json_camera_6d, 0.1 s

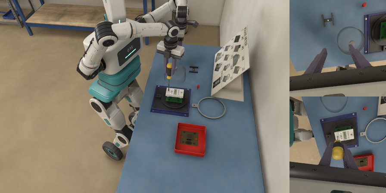R 134 -136 1215, 5 66 75, 86 35 -37, 29. L 218 -290 1419, 5 67 74, -20 74 -64, 73. Base. Camera 1057, -5 -66 -75
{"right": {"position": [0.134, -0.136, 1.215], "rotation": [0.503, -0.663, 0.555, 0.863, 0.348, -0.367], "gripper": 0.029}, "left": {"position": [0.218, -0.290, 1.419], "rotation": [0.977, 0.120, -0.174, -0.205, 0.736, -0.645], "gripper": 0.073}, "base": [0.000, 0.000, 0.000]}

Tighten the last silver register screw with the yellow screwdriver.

{"right": {"position": [0.134, -0.138, 1.214], "rotation": [0.447, -0.683, 0.577, 0.893, 0.305, -0.331], "gripper": 0.000}, "left": {"position": [0.218, -0.290, 1.419], "rotation": [0.977, 0.120, -0.174, -0.205, 0.736, -0.645], "gripper": 0.073}, "base": [0.000, 0.000, 0.000]}
